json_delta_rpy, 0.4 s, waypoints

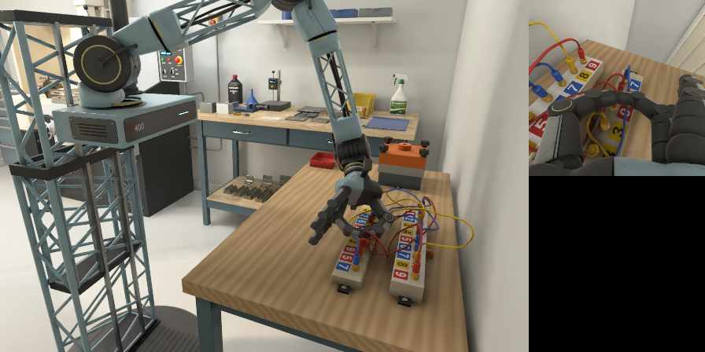R 725 -29 946, 21 -86 -47, -96 -26 5, 0, tips 0 -11 157, 30 108 170, 0 6 160, -30 106 171. Base. Camera 752 -766 1350, -31 88 -35, 94 33 0

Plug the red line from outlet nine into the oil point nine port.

{"arm": {"position": {"x": -0.7, "y": -0.3, "z": -20.4}, "rotation": {"roll": 0.1, "pitch": 0.1, "yaw": -0.1}, "thumb": {"thumb_x": 0.0, "thumb_y": 17.5, "thumb_z": -11.4}, "index": {"index_x": 0.0, "index_y": -5.1, "index_z": 2.6}, "middle": {"middle_x": 0.0, "middle_y": -27.1, "middle_z": -19.8}, "ring": {"ring_x": 0.0, "ring_y": -7.5, "ring_z": 3.0}}}
